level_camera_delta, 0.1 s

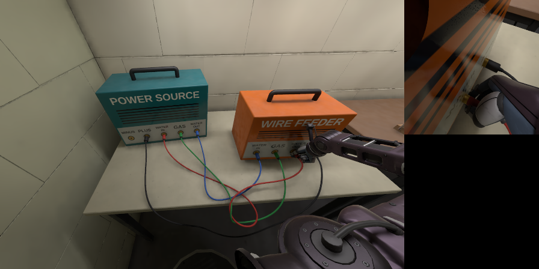R 425 507 398, -48 80 37, 87 48 11, 0, tips 14 40 100, 20 51 105, 5 39 100, -9 36 47, -18 35 43. Base. Head -24 43. Camera 1362, 0 69 73, 100 0 0

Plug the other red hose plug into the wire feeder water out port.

R503501496501501499500t503521488i497481493m500493497r500499501l500500500 B500500500 E500501
